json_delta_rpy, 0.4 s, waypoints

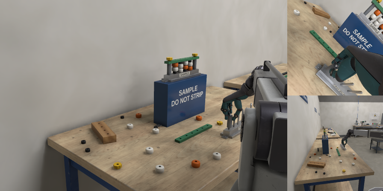R 324 -665 91, 0 1 -100, 100 -5 0, 15, tips 15 32 122, 21 62 123, 4 62 122, -12 58 120, -28 59 107. Base. Camera 37 550 526, 50 -82 -27, -85 -52 0

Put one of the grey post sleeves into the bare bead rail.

{"arm": {"position": {"x": -0.1, "y": -0.3, "z": -10.8}, "rotation": {"roll": -0.1, "pitch": 0.0, "yaw": 0.0}, "grip": 0.19, "thumb": {"thumb_x": -0.1, "thumb_y": -2.0, "thumb_z": 0.4}, "index": {"index_x": 0.1, "index_y": 1.0, "index_z": 0.0}, "middle": {"middle_x": 0.0, "middle_y": 1.0, "middle_z": 0.0}, "ring": {"ring_x": 0.0, "ring_y": 2.0, "ring_z": 0.0}, "little": {"little_x": 0.0, "little_y": 2.0, "little_z": 0.0}}}
